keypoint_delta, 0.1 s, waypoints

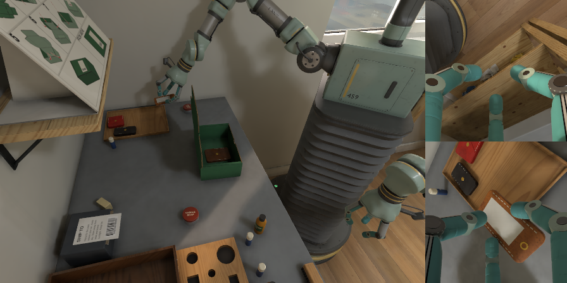R -199 554 902, -58 81 -12, 75 58 31, 39, tips 0 -21 143, 29 11 146, -29 10 146. L 468 663 360, -7 100 -3, 11 -2 -99, 39, tips 0 28 147, 24 -14 146, -24 -14 147. Base. Camera 696, 2 67 74, 100 -2 0

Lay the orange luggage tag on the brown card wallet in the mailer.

R602497462535535539521504532t500500500i485498496m515497495 L499500500502501495500501504t500500500i500499500m499500500 B500500500
